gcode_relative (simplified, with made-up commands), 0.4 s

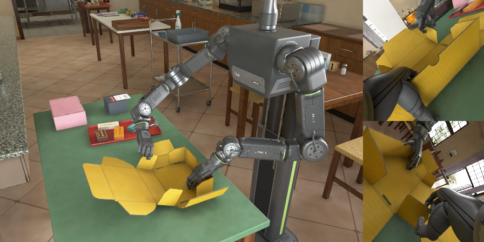R 524 -121 71, 30 13 -94, -1 99 14, 11, tips 14 23 91, 15 56 92, 5 37 59, -9 35 50, -18 33 47. L 365 59 14, 0 -14 -99, -97 24 -4, 81, tips 13 6 103, 18 -89 104, 3 -90 105, -10 -90 102, -23 -87 87. Base. Camera 902 884 796, -43 -78 -46, -88 48 0

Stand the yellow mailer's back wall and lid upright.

T1 G91 G1 X-0.2 Y-0.1 Z1.1 A0.0 B0.0 C0.0 S12.8
T1 M100 (thumb) 0.6 -1.8 -0.7
T1 M100 (index) -1.0 1.7 0.0
T1 M100 (middle) -0.5 0.6 4.9
T1 M100 (ring) 0.0 0.0 1.9
T1 M100 (little) -0.3 0.0 1.2
